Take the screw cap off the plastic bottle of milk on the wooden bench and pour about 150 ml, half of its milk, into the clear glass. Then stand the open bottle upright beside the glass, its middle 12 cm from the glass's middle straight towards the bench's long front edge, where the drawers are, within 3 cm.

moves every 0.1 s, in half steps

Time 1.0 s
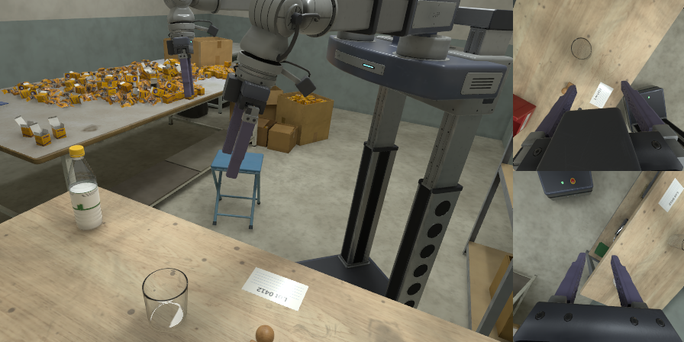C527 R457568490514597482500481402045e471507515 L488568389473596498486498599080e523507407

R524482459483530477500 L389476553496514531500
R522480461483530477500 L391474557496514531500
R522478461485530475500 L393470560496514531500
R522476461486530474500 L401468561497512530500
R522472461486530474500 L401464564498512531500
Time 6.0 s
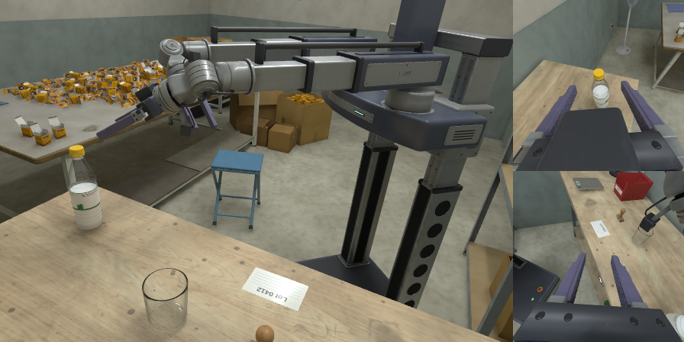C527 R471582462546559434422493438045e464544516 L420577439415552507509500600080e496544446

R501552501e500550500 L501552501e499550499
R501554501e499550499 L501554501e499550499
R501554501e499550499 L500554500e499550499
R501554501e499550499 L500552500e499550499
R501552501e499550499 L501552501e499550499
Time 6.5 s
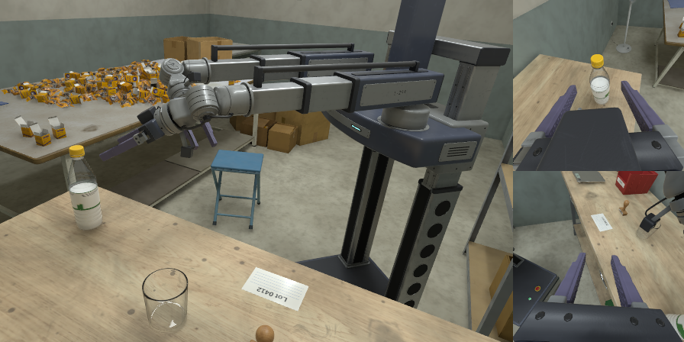C527 R471594462546559434422493438045e464557516 L420589439415551507509500600080e496557446

R501556501e499550499 L501554501e499550499
R501554501e499550499 L501554501e499550499
R501554501e499550499 L500552503e499550499
R501554501e499550499 L501552501e499550499
R501554501e499550499 L501552501e499550499
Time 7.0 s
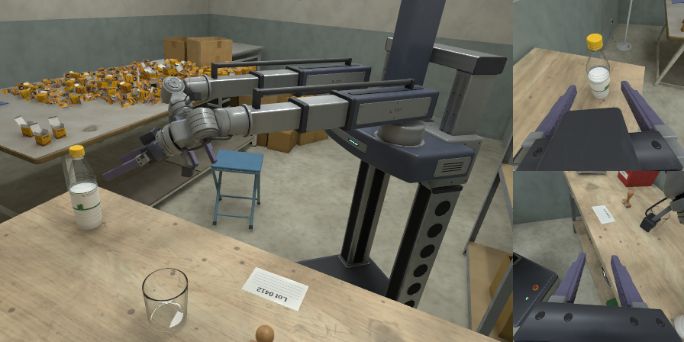C527 R472607462546560434422493438045e464569516 L420602440415551507509500600080e496569446

R500554500e499550499 L501554501e499550499
R500552500e497550500 L501552501e499550499
R501554501e499550499 L501554501e499550499
R501552501e499550501 L501550501e500550497
R501546501e499550501 L501546501e501550499
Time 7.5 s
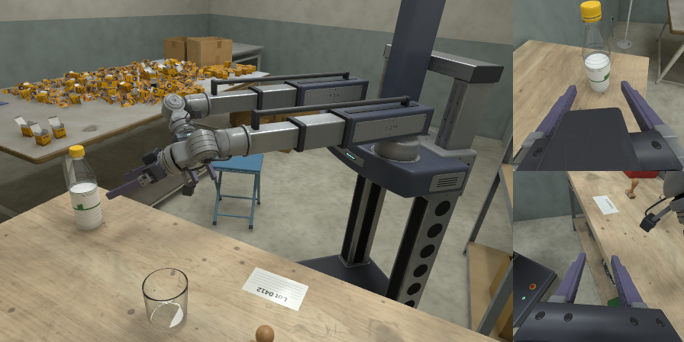C527 R472619462546559434422493438045e464582516 L420614439415551507509500600080e496582446

R500538503e494548503 L501538501e504548498
R500530503e496538502 L500530500500500503500e501538499
R501520501e497524500 L501518501e501524499
Re499512499 L501508501e499510499
Le500504500
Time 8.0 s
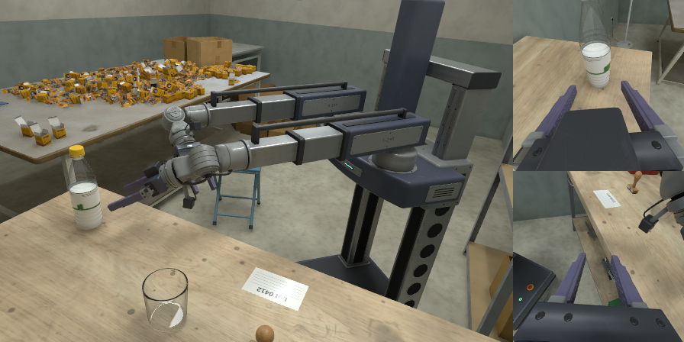C527 R471626462547558433422493438045e464590516 L420621439414550507509500600080e496590446

hold
hold
L490498502
L479498502
L458498505
L441498505
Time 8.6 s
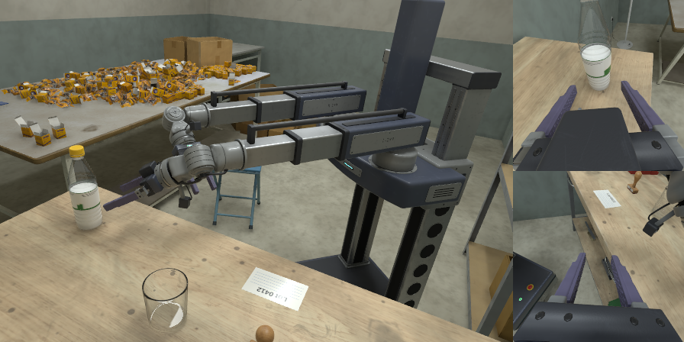C527 R472626462547558433422493438045e464590516 L416621440414550507509500600080e493590446

L428498507
L425498507
L428498507
L438496505
L449496505
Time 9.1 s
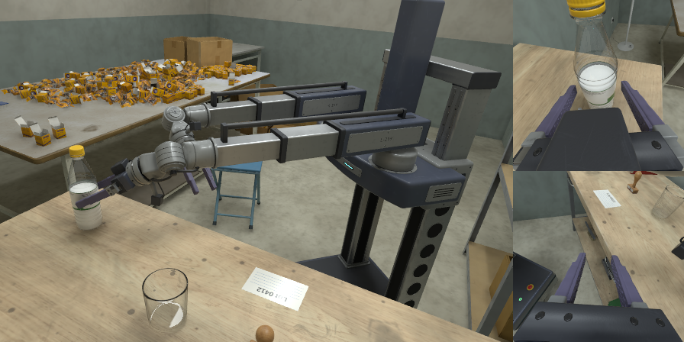C527 R471626462547558433422493438045e464590516 L399622441414550507509500600080e476590446

L459496506
L472498504
L482498502
hold
hold
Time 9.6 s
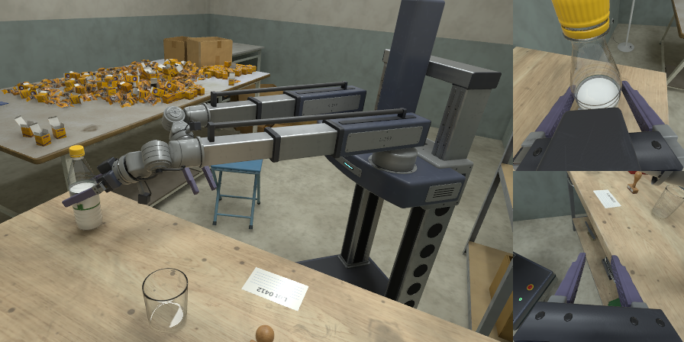C527 R471626462547558433422493438045e464590516 L392622442414550507509500600080e469590447

L501496501501500501492
hold
L501498501500500500492
L503498500499500501492
L501498501499500501492
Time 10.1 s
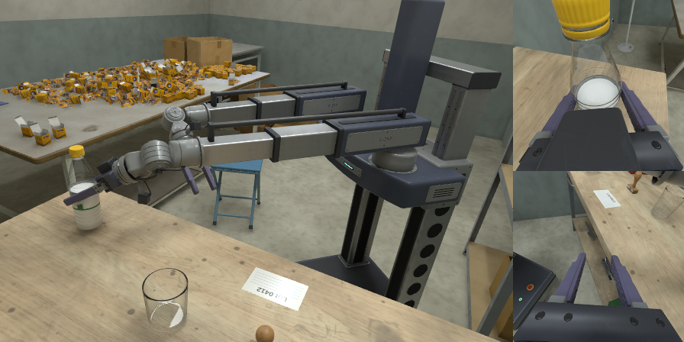C527 R471626462547558433422493438045e464590516 L392622442414550508509500600068e469590447

L501496501500500500492
L501498501500500500492
hold
L501498501500500500492
hold
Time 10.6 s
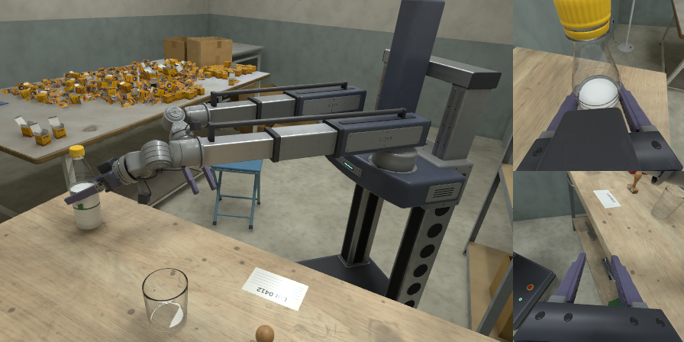C527 R471626462547558433422493438045e464590516 L392621442414550507509500600060e470590447

hold
R501494501 L501494501
R501484501e497488500 L501484501500500500492e501488499
R501468501e497472500 L501466501e501472499
R501450501e497458500 L501448501e501458499
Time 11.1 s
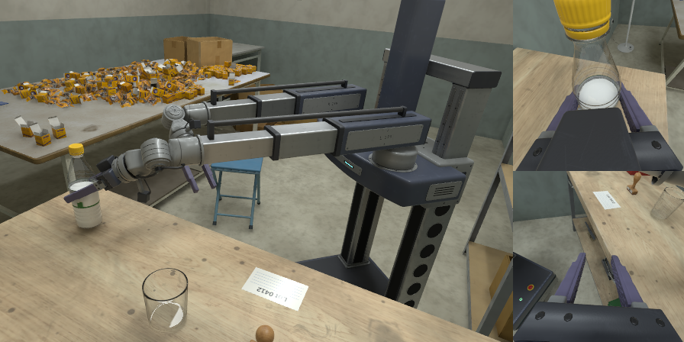C527 R471624462547558433422493438045e464588516 L392619442414550508509500600060e470588447

R501436501e496450502 L503434500e504450498
R501430501e494448503 L503428500e507448498
R501434501e496450502 L503432500e506450500
R501438501e497450500 L503438503e503450500
R501440501e497450500 L503440503e501450499
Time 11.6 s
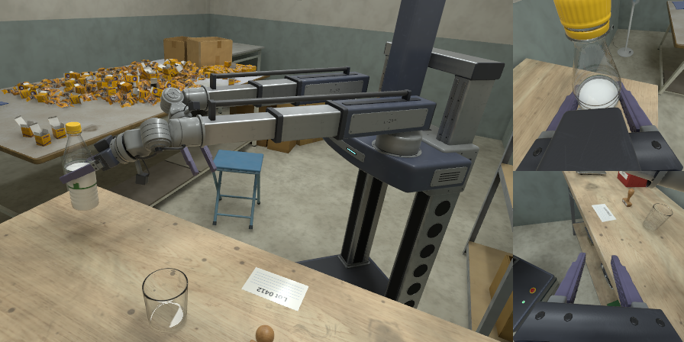C527 R471611462548556433422493438045e464575517 L392605442413548508509500600060e470575447

R501442501e499450499 L503440503e500450500
R501442501e499450499 L501442501e500450500
R501450501e500450497 L501448501e496450499
R501464501e501460496 L501462501e496460499
hold
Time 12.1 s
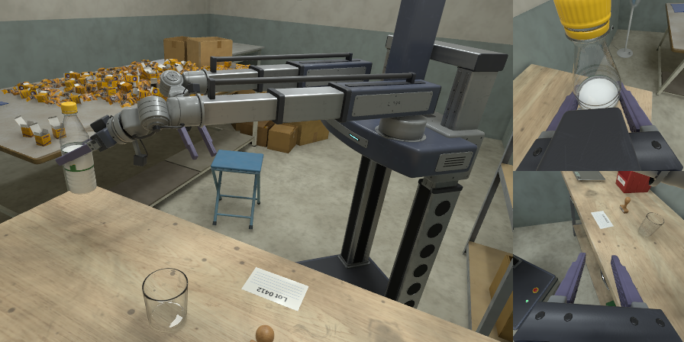C527 R471599462547558433422493438045e464563516 L392594442413550508509500600060e470563447

R504494501
hold
hold
R501496501
hold
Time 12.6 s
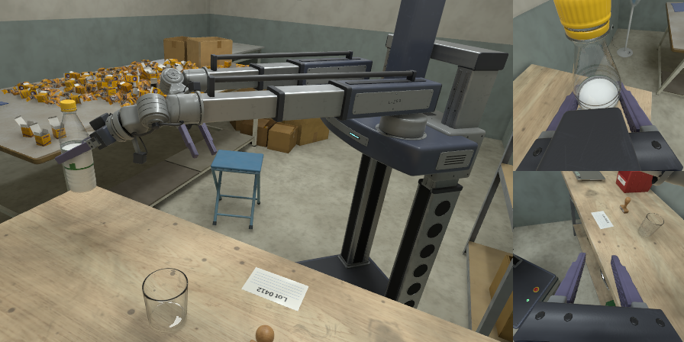C527 R471599462547558434422493438045e464562516 L392594442414550508509500600060e470562447

R500496500500500497500 L510500498499502499500
R497498497503502494500 L520506496496504496500
R490498493508506488500 L542516490493508490500
R485498489513510482500 L564528483488512484500
R480496484519514477500 L587538477485516478500
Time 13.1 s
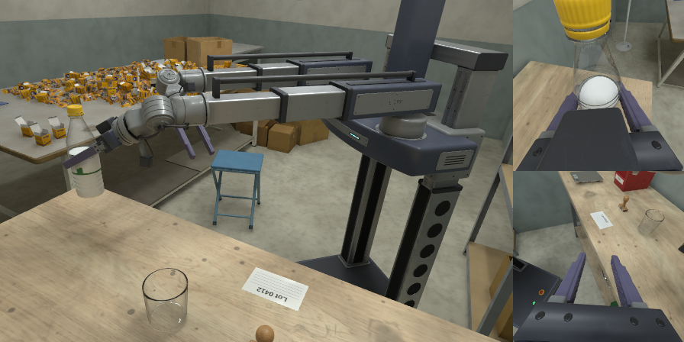C527 R469599461549558435419501441045e461563514 L399597440417555509513504599060e474563444

R475496480522516474500 L601546473482518472500
R471496479523518472500 L606548470482520470500
R471496479524518471500 L606548470483520468500
R472496480524518471500 L606546470485518469500
R472496480524518471500 L605544472485518469500
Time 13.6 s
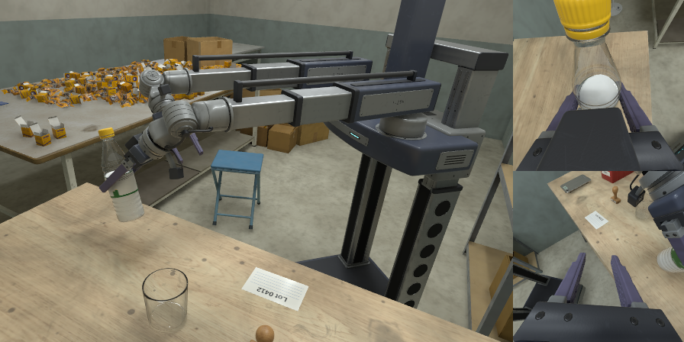C527 R462599456553558438416530456045e451562507 L423609433434574512531512594060e487562437

R472496480524518471500 L604542470486518468500
R471496479526518472500 L599538472487518469500
R471496479526518472500 L599534472487516469500
R474496478526516472500 L598530473487516469500
R479496473526516472500 L597528472489514468500
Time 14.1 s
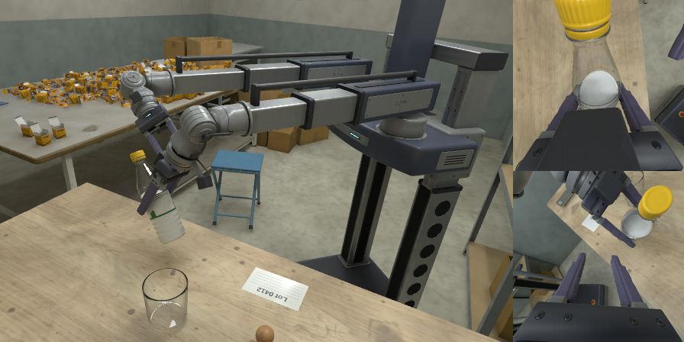C527 R456599451558558442420555475045e441562499 L444618426453588511545513588060e496562432

R484496467527516473500 L594524472490514469500
R491496459527518473500 L592520474490512469500
R498496455529518475500 L591516475492512471500
R508496450529518475500 L587512477492510471500
R512496449529518475500 L581508477493510472500
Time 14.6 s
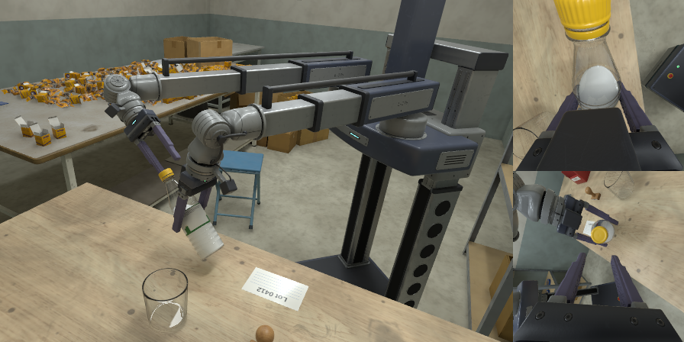C527 R453598440563557447435576504045e435562487 L468624418480598508558506581060e502562428

R518496457526516478500 L569504482495508476500
R524496468519514482500 L553502486495506482500
R526496481514512488500 L535500491497504489500
R521496489507508493500 L520498496498502493500
R513496495504504496500 L510496498
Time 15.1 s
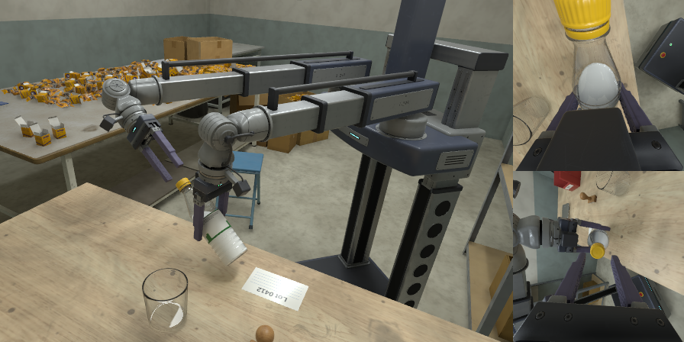C527 R458598432565556449447582523045e438562479 L480625415493600505562500579060e505562426

R506498500501502499500
L501496501499500499500
hold
R500496503
hold
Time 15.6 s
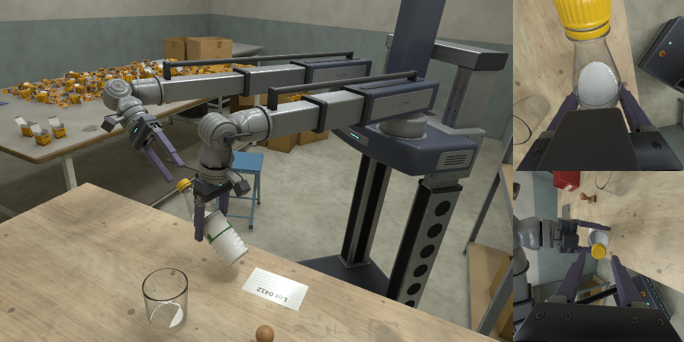C527 R458598432565557449448582524045e438562478 L480625415494600505562500579060e504562426

hold
L502496504
hold
R502496504
hold
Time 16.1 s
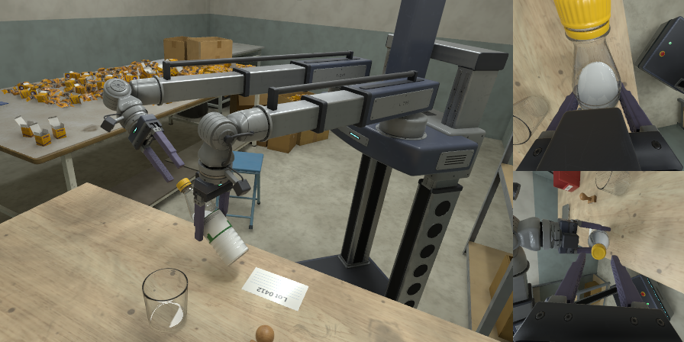C527 R458598432565556449448582524045e438562479 L480625415494600505562500579060e504562427

hold
hold
R506500497
R512504492500500503500 L500496503500500503500
R521506486502500504500 L500496503502500504500
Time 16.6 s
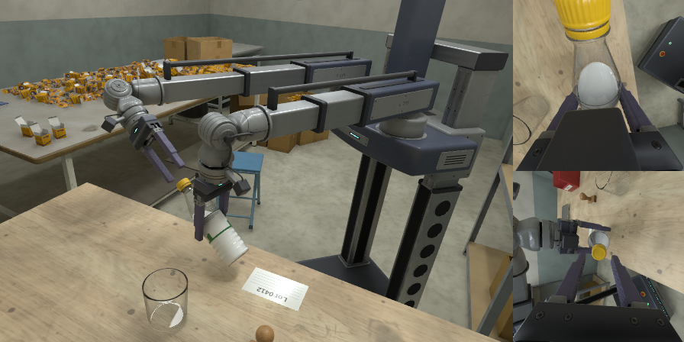C527 R459598431565557449447581524045e439562478 L480625415493600505562500579060e505562427

R523508486503500506500 L500494503503500506500
R523508486503498506500 L500494503504500504500
R519506488 L500494503503500503500
R514504491500500503500 L501496501501500501500
R508502497500500503500
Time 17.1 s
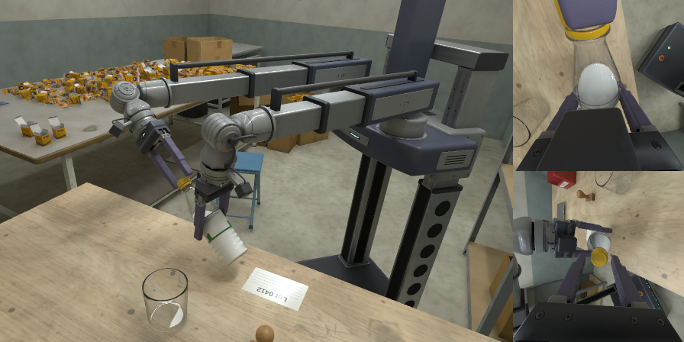C527 R463600428563560451444579525045e444562474 L480625415490599508562500579060e506562425

hold
R503498503500500500500
hold
R500498503500500500460
R500498503500500500460
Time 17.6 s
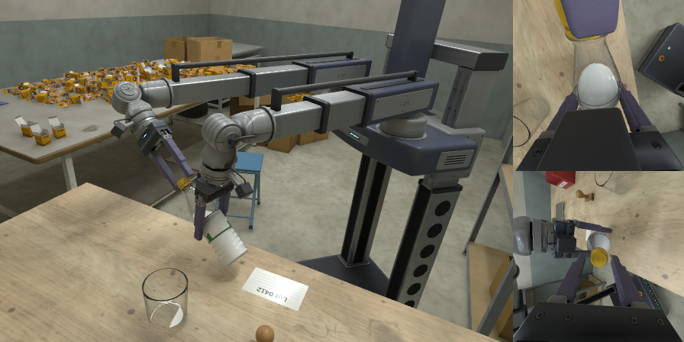C527 R464601427562561451443578526045e445562474 L480625415490599508562500579060e506562425

R500496503500500500460
R501496501
R501496501499500499460
R501496501500500500467
hold
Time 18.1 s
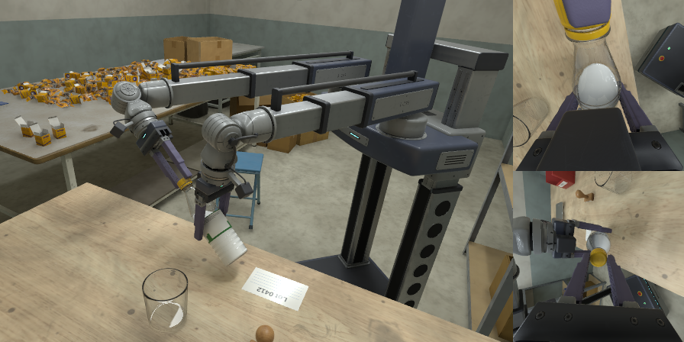C527 R464601427562561451443578526030e445562474 L480625415490599508562500579060e506562425

hold
R503496503493496505500
R503496503484486512500
R503496503470472521500
R503496503456456533500
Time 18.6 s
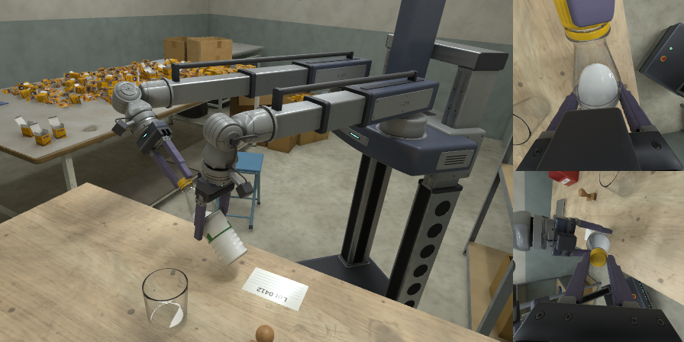C527 R464601427562561451437576515030e445562474 L480625415489599507561501579060e507562426

R501498501440442545500 L503496503
R501498501429432554500
R501496501423426557500 L501496501501502499500
R501496501420424560500 L501496501
R501496501420424560500
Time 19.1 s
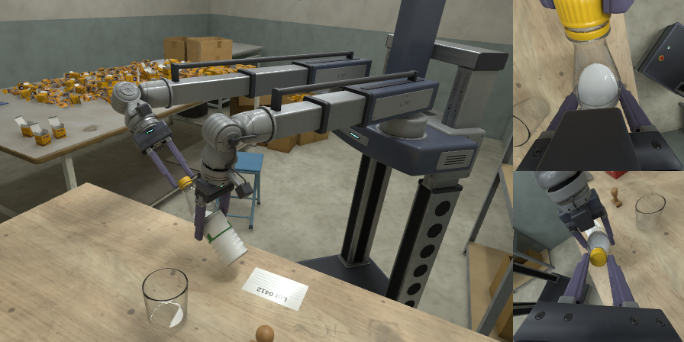C527 R464601427562561451424532443030e445562474 L480625415490599508562500578060e506562425

R503496503420424560500
R503496503420424560500
R503496503422424558500 L501496501
R501496501422424558500
R501496501420424560500 L501496501500500500500
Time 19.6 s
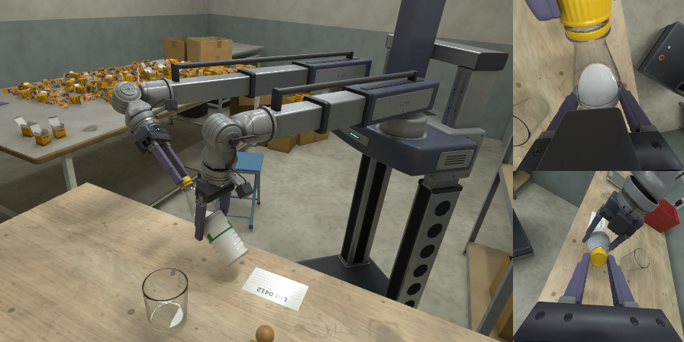C527 R464601427562561451477455414030e445562474 L480625415490599508562500578060e506562425

R503496503420424560500
R503496503420424560500
R503498503423424560500 L501496501
R503498503423424560500
R503498503423424560500 L501496501500500500500
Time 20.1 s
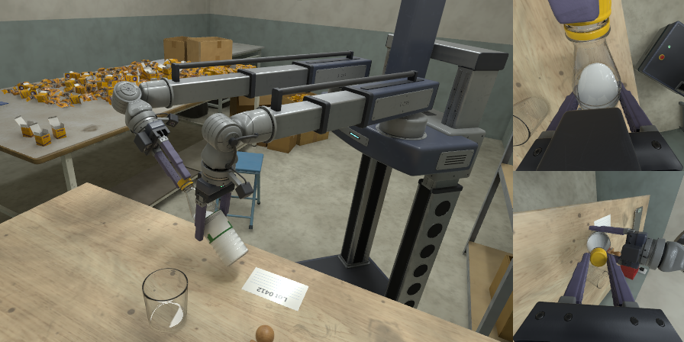C527 R464601427562561451545421459030e445562474 L480625415490599508562500578060e506562425

R503498503422422561500
R503498503422422561500 L501496501
R503498503422424561500 L503496500
R503498503423424560500 L503496500499500499500
R503498503423424560500
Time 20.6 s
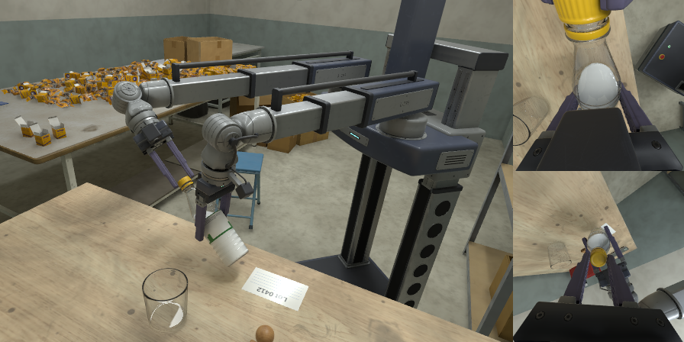C527 R464601427562561451577464552030e445562474 L480625415491599508562500578060e506562425

R500498503423424560500
R502500504422422561500
R502500504422422561500 L504498501
R502500504422422561500 L506498500
R501498501427430555500 L506498500499500499500
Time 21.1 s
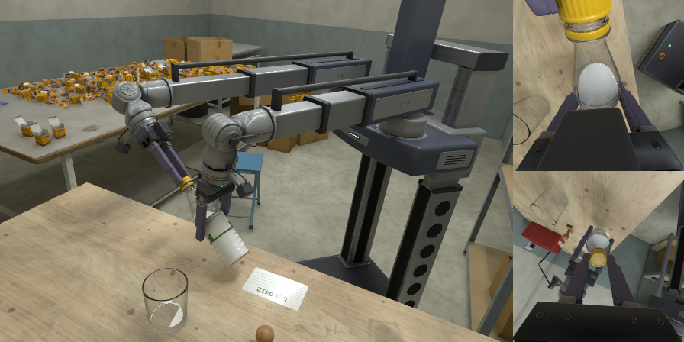C527 R464601427563561452527541587030e445562474 L481625414491599507562500578060e506562425

R501498501438442546500 L504498498499500499500
R500498503453456536500 L504498498499500499500
R500496503467468524500 L504496501
R500496503481482515500
hold
